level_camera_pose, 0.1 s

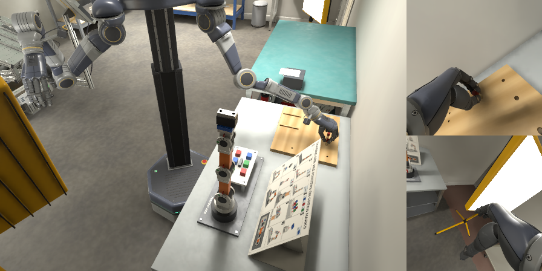R -554 502 797, 0 100 0, 22 0 -98, 96, tips 15 -12 123, 21 106 124, 4 106 125, -13 107 122, -28 104 102. L 580 916 958, 19 98 -8, -90 21 38, 5, tips 15 -35 124, 24 -53 125, 6 -58 126, -10 -40 60, -21 -39 55. Base. Camera 972, -2 67 74, 100 3 0
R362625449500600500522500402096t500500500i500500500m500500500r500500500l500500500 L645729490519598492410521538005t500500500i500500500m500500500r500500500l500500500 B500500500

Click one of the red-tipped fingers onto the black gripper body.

L645728490519598491410521538000t500493498i499503499m500505498r500500499l500500499
